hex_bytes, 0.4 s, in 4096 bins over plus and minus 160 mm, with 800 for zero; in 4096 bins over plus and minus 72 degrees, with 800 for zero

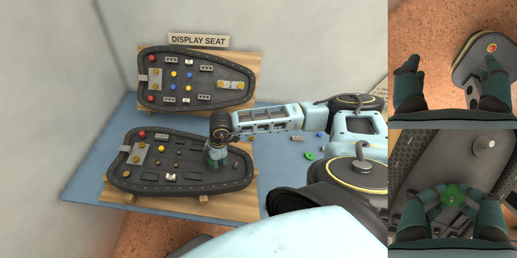R 80 567 307, 0 100 0, 38 0 -93, 18, tips 19 -18 129, 19 17 130, -19 16 129, -19 -17 130. L -285 966 -219, 0 100 0, 54 0 84, 112, tips 19 66 131, 19 -66 131, -19 -66 131, -19 66 131. Base. Head -29 50. Camera 1451, 0 77 64, 100 0 0

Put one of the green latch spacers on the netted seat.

7FE80081E800800800F83800800800800800800800800800800800800800800800800800800000800800800800800800800800800800800800800800800800800
